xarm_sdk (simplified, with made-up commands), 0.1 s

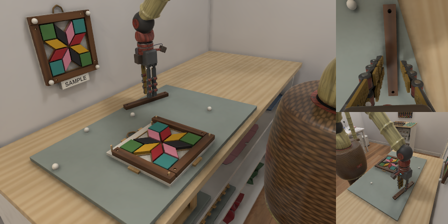R 736 -19 65, 1 0 -100, 97 -23 1, 35. Base. Camera 17 668 477, 59 -66 -46, -76 -65 -4
arm.set_servo_cartesian([736.2, -19.1, 64.9, 179.6, -0.2, 76.5])
arm.set_gripper_position(225)
base.move(0.0, 0.0, 0.0)

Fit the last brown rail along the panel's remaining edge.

arm.set_servo_cartesian([736.7, -19.0, 61.4, 179.6, -0.3, 76.5])
base.move(0.0, -0.1, 0.0)
